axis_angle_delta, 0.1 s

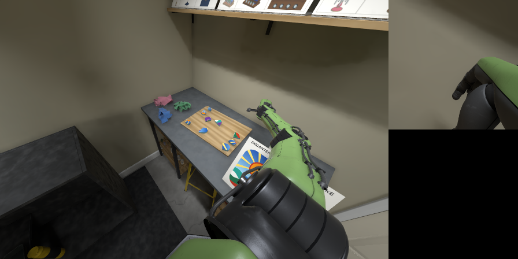R 381 -866 190, 26 -48 -84, 26 -80 54, 34, tips 15 13 124, 15 81 125, 6 43 74, -10 40 66. Base. Head -40 45. Camera 112 -56 722, 54 -45 -71, -64 -77 0

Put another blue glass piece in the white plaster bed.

position: 2.7 2.3 -0.3; rotation: 0.50 -0.25 -0.83 13.5; gripper: 3.4; thumb: 0.0 0.0 0.0; index: 0.0 0.0 0.0; middle: 0.0 0.0 0.0; ring: 0.0 0.0 0.0
base: 0.0 0.0 0.0
head: 0.2 0.0
